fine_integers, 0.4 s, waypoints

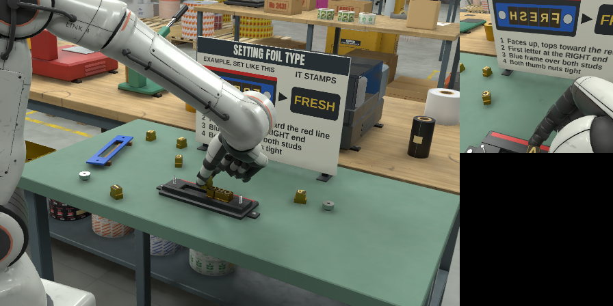R 498 -197 64, 10 55 -83, 99 -17 1, 6, tips 21 47 176, 22 85 178, 10 63 89, -14 60 80, -31 59 72. Base. Camera -505 -596 553, 88 31 -37, 35 -94 4
49835,-19657,6405,-20606,-17374,-6337,559,2126,4722,17607,2211,8496,17799,967,6326,8898,-1401,5999,7954,-3087,5906,7225,0,0,0

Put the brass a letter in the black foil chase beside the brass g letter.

49801,-19707,4893,-20755,-17277,-6372,0,2225,6106,17186,2403,7120,17356,956,6266,8959,-1421,6035,7911,-3028,5896,7261,-8,-10,0
